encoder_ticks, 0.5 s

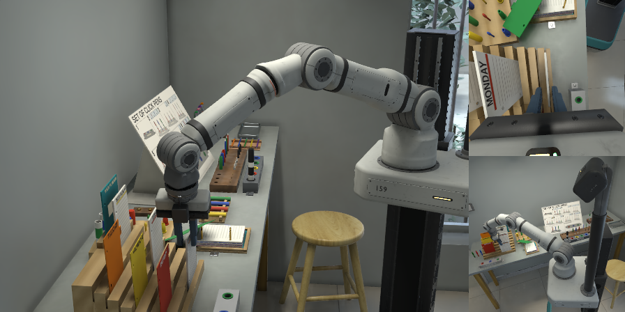R joints 28 63 54 -9 71 135, 649 -355 915, -20 -6 -98, -34 94 1, 20. Torso joints 554. Base. Camera 1723 303 1531, -85 -43 -32, -45 89 0
2369,2767,2667,1943,2859,3588,20,554,0,0,2048

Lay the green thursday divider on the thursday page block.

2383,2706,2719,2002,2829,3549,20,554,0,0,2048
